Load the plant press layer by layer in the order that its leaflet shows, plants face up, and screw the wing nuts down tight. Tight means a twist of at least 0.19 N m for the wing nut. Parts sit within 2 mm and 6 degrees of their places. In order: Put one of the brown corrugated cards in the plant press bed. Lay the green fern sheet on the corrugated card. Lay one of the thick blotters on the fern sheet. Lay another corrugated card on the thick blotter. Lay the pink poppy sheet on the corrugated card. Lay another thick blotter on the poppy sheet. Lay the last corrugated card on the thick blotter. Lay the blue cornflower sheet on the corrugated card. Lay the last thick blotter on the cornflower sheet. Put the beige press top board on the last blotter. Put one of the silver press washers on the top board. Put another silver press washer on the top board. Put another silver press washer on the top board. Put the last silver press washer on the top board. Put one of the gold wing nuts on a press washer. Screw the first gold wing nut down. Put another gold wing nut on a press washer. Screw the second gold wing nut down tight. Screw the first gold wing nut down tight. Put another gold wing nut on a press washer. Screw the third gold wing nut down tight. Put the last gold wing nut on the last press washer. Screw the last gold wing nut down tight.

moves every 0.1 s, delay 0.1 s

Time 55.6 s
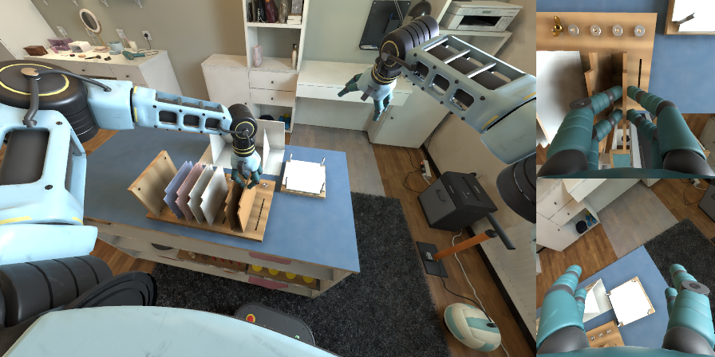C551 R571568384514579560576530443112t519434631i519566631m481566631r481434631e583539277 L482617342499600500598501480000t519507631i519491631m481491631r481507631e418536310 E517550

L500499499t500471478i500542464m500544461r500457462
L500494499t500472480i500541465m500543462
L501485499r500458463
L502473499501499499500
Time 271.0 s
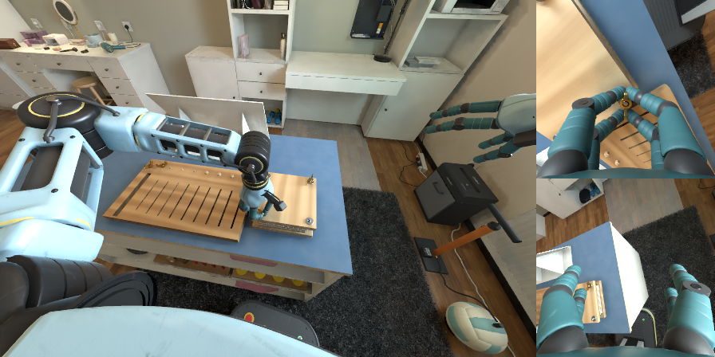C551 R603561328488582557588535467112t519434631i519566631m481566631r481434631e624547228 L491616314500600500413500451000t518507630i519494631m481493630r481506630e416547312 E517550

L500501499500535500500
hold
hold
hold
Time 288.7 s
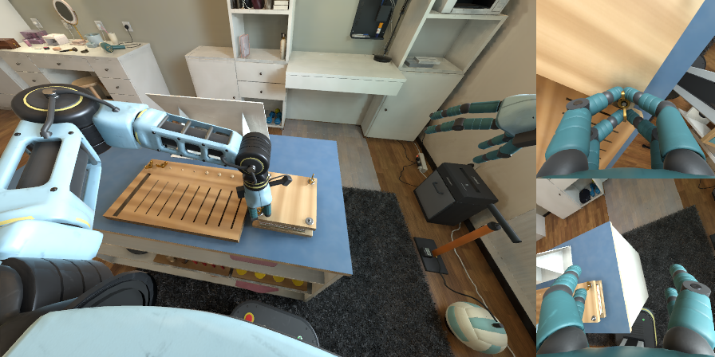C551 R603561328488582557588535467112t519434631i519566631m481566631r481434631e624547228 L491617314500600500528500404000t518504629i519490629m481493630r481506630e418544312 E517550

L501499500500524500500
L501499500501519500500
hold
hold
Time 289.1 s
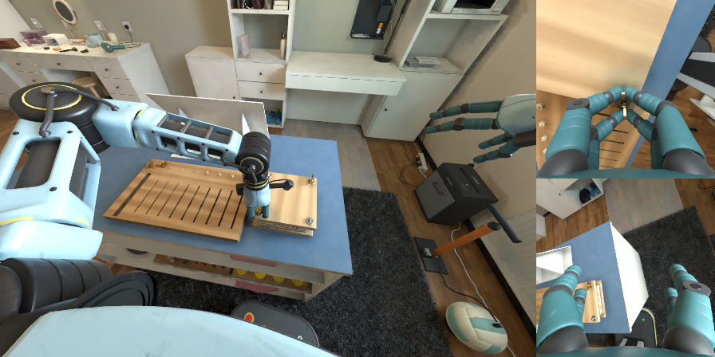C551 R603561328488582557588535467112t519434631i519566631m481566631r481434631e624547228 L491617314499600500507500400000t518504629i519490629m481493630r481506631e418543312 E517550

hold
hold
L501500499500513500500
L501500499500524500500
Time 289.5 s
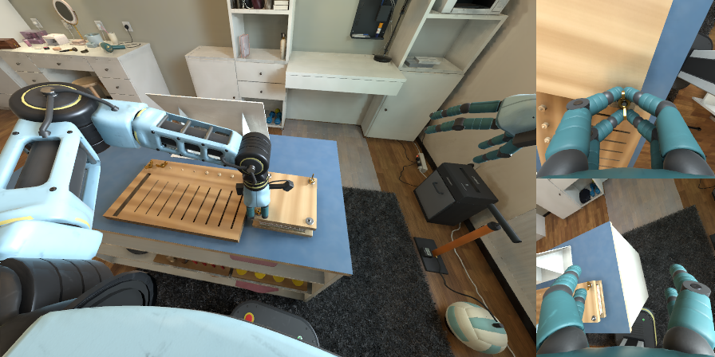C551 R603561328488582557588535467112t519434631i519566631m481566631r481434631e624547228 L491617314499600500504500400000t518504629i519490629m481493630r481506631e418543312 E517550

L501499499500524500500
L501499500500516499500
hold
hold
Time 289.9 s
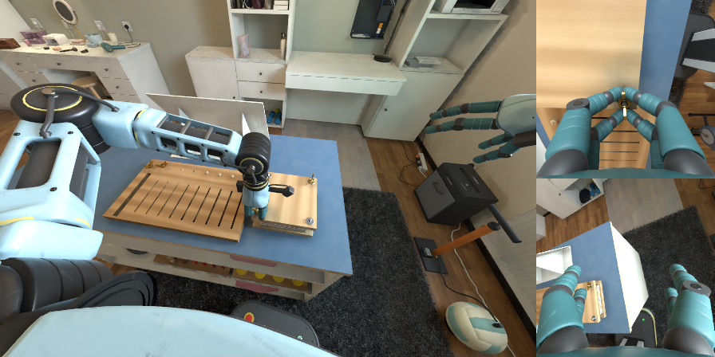C551 R603561328488582557588535467112t519434631i519566631m481566631r481434631e624547228 L491617314500600500483500402000t518504629i519490629m481493630r481506631e417544312 E517550

hold
hold
L501499500500513500500
L501499500500524500500
L501499500500524500500
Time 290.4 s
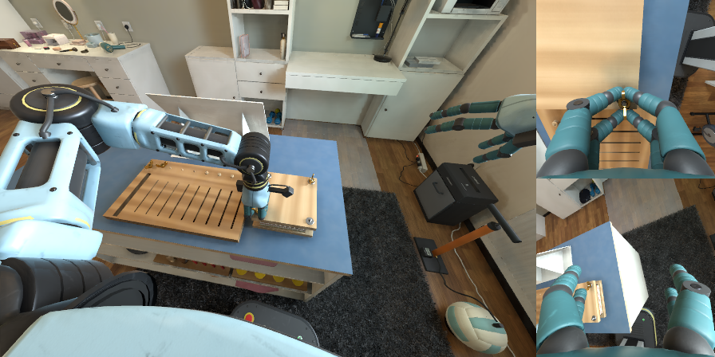C551 R603561328488582557588535467112t519434631i519566631m481566631r481434631e624547228 L491617314500600500473500404000t518504629i519490629m481493630r481506631e417544312 E517550

hold
hold
L501499499
hold
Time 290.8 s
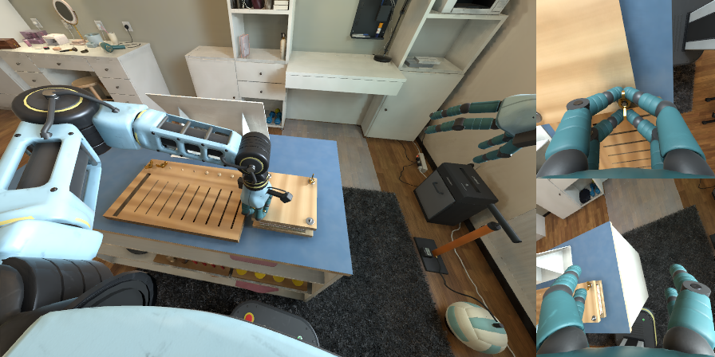C551 R603561328488582557588535467112t519434631i519566631m481566631r481434631e624547228 L491617314500600500461500408000t518504629i519490629m481493630r481506631e417544312 E517550

L501499499501501500500
hold
hold
hold
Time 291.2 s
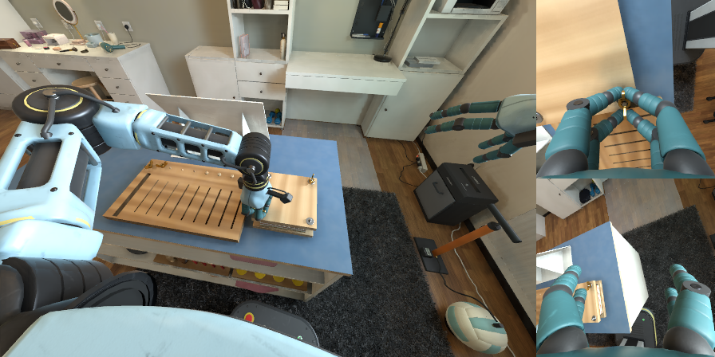C551 R603561328488582557588535467112t519434631i519566631m481566631r481434631e624547228 L491617314499600500460500408000t518504629i519490629m481493630r481506631e418544312 E517550

L501499500500513499500e500495499
L501499500500524499500
L501499500500524499500
L501499499500516500500
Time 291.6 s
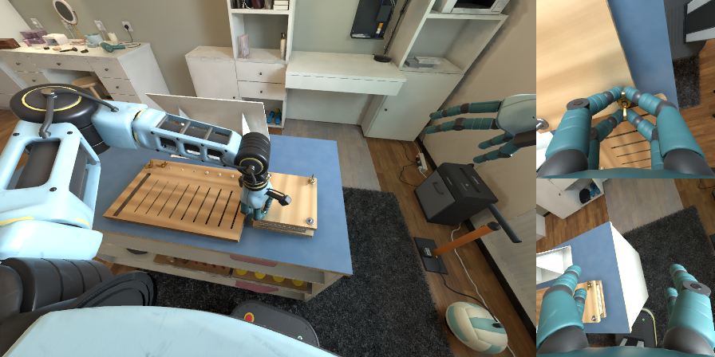C551 R603561328488582557588535467112t519434631i519566631m481566631r481434631e624547228 L491617314500600500444500417000t518504629i519490629m481493630r481506631e417544312 E517550

hold
hold
hold
hold
L500499500500513500500
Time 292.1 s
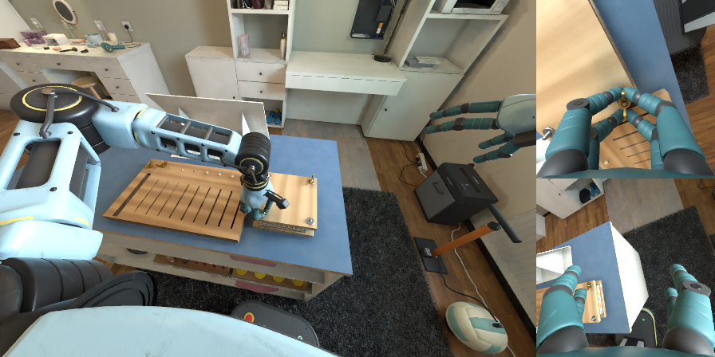C551 R603561328488582557588535467112t519434631i519566631m481566631r481434631e624547228 L491617314500600500439500421000t518504629i519490629m481493630r481506631e418544312 E517550

L500499500500524500500
L500499500500524500500t500479486r500459461
hold
hold
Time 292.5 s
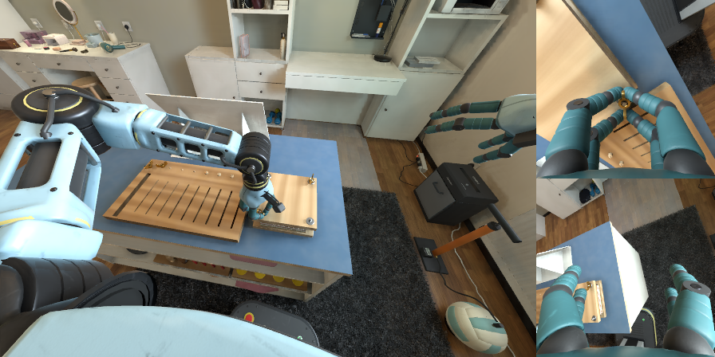C551 R603561328488582557588535467112t519434631i519566631m481566631r481434631e624547228 L491617314500600500424500435000t518504629i519490629m481493630r481506631e417544312 E517550

hold
hold
L500499499500515499500
L500499499500527499500
